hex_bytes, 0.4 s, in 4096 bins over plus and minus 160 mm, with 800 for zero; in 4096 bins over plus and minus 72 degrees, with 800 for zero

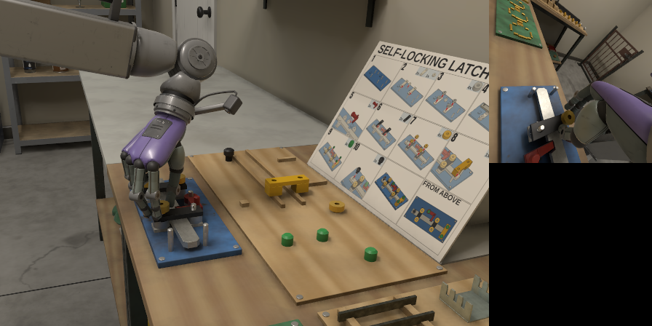R -120 331 689, 0 100 0, -47 0 -88, 30, tips 15 25 122, 24 69 123, 6 70 123, -8 30 74, -18 31 66. Base. Camera 376, 1 35 94, 100 -3 0

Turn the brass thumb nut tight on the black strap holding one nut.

7FE8027FC8057F32F6B0080080080080080080080080080080381182B7FA80681E800800800
